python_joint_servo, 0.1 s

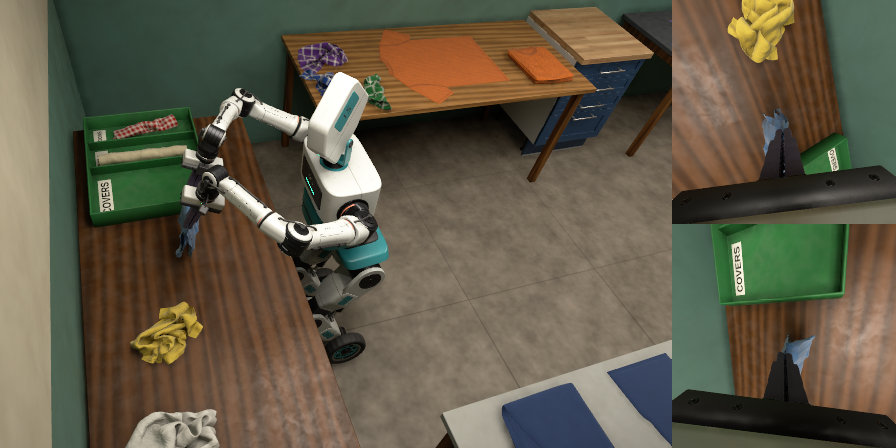R joints 115 22 -89 83 92 -93 -19, 562 -86 242, 38 0 -93, -91 18 -37, 2. L joints 115 21 -92 74 100 -82 -48, 590 58 245, 35 -17 -92, 91 -18 38, 3. Torso joints 260. Base. Camera 686 1254 1606, -31 -59 -74, -93 34 12
right.servo_j([1.999, 0.378, -1.548, 1.441, 1.600, -1.617, -0.325])
right.gripper.move(0.002)
left.servo_j([2.011, 0.363, -1.608, 1.300, 1.745, -1.438, -0.830])
left.gripper.move(0.003)
torso.move(0.260)
base.move(0.000, 0.000, 0.000)

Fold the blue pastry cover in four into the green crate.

right.servo_j([1.982, 0.404, -1.533, 1.431, 1.557, -1.555, -0.486])
right.gripper.move(0.000)
left.servo_j([2.038, 0.364, -1.630, 1.358, 1.686, -1.421, -0.649])
left.gripper.move(0.004)
